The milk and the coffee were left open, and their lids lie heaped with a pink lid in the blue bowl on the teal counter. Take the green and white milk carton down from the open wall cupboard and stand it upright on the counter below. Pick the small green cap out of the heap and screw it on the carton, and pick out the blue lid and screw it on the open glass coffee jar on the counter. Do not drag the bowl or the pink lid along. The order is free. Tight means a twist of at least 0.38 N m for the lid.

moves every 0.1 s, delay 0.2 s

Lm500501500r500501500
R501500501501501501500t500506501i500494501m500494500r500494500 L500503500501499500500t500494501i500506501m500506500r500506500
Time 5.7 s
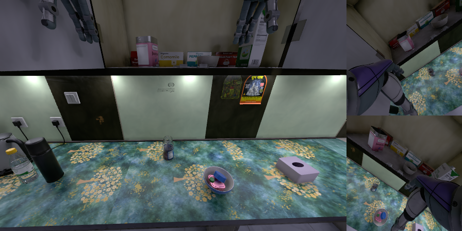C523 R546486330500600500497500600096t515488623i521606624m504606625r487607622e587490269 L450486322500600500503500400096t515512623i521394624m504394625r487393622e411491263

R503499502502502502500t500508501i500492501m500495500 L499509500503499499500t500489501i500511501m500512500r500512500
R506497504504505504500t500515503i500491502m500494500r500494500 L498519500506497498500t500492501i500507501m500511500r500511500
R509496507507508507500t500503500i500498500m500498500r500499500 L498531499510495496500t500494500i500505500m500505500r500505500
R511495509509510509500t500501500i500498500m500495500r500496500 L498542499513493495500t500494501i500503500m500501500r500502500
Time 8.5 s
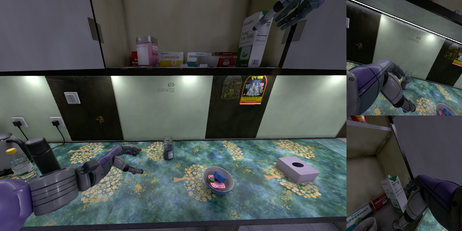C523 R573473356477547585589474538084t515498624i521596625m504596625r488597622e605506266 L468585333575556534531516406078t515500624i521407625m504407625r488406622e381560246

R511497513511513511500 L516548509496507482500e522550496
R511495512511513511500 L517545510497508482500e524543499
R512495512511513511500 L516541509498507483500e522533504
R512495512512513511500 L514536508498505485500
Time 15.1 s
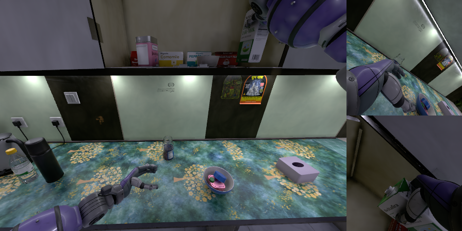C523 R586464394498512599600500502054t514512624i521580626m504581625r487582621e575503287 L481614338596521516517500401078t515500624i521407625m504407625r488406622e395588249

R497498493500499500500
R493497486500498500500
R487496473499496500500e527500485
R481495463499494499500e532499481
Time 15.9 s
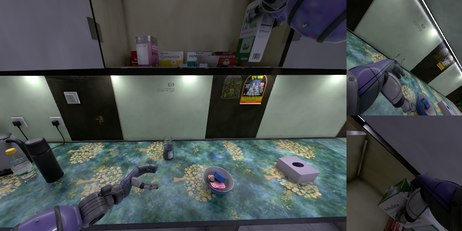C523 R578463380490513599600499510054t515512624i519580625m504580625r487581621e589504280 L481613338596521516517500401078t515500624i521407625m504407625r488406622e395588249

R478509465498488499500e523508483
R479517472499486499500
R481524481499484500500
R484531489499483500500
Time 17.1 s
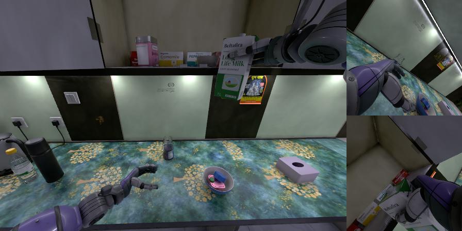C523 R554498359432516571572498570054t515512625i519580625m504580625r487581621e616527262 L481614338596521516517500401078t515500624i521407625m504407625r488406622e395588249

R488546508500479500500
R488546508500480500500t504522497i502488499
R488543506500483500500
R489537504500486500500
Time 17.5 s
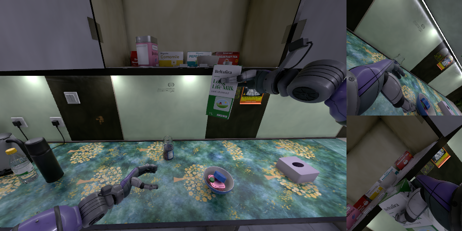C523 R548517362414516548548498588054t515512625i519580625m504580625r487581621e619535259 L481613338596521516517500401078t515500624i521407625m504407625r488406622e395588249

R488537502500487500500
R487541501500487500500
R485545498500487500500
R483548495500487500500
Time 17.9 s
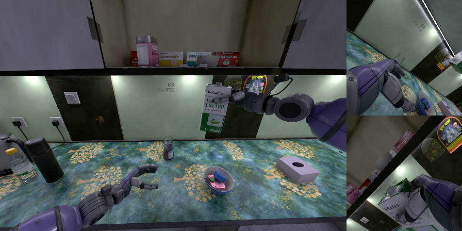C523 R543534363405516528528498596054t514512624i521580625m504580625r487581621e618539262 L481613338596521516517500401078t515500624i521407625m504407625r488406622e395588249

R481547491501489501500
R480546489501491501500
R480548486501492500500
R480547485500494500500
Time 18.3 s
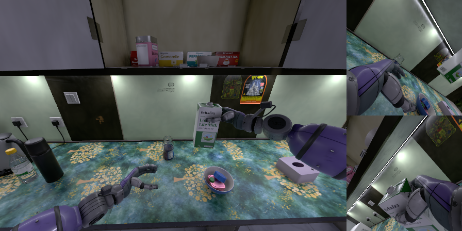C523 R536554361402516511511498599054t514512624i521580625m504580625r487581621e614556265 L481613338596521516517500401078t515500624i521407625m504407625r488406622e395588249

R478548482500495500500
R478547480
R477549478500497500500
R477550478e487532489
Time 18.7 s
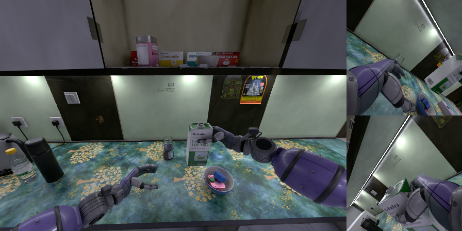C523 R529573356401516503503498600054t514512624i521580625m504580625r487581621e610571264 L481613338596521516517500401078t515500624i521407625m504407625r488406622e395588249

R478547479500498500500e485531489
R480546481500498500500e483531488
R484543484500498500500e482530488
R490537490e483526490
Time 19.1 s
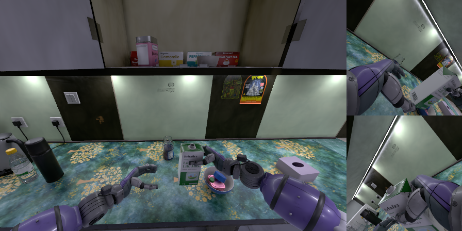C523 R519596346401516499499498600054t514512624i521580625m504580625r487581621e605585259 L481613338596521516517500401078t515500624i521407625m504407625r488406622e395588249

R495527496e485519493
R498523498e487514495
R500517499e490510497
R501512500e494506499
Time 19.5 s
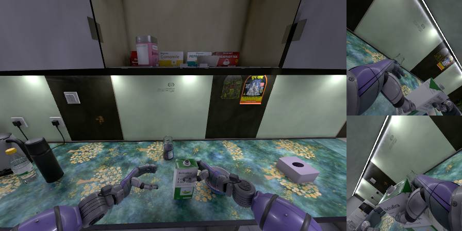C523 R514612342401516498497498600054t514512624i521580625m504580625r487581621e598596255 L481613338596521516517500401078t515500624i521407625m504407625r488406622e395588249

R500506500
R500500500
R500499499t506522497
hold
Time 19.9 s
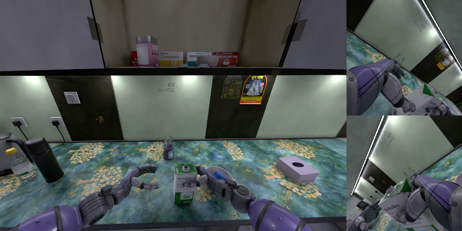C523 R514618342401516498497498600054t514512624i521580625m504580625r487581621e595599253 L481614338596521516517500401078t515500624i521407625m504407625r488406622e395588249

hold
hold
hold
R500498500
